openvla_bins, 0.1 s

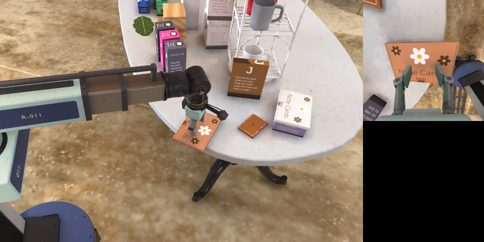R 55 16 1055, 5 57 82, -46 74 -49, 55. Base. Camera 834, 1 -67 -74

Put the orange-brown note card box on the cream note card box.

124 132 123 140 132 124 147 128 128 128
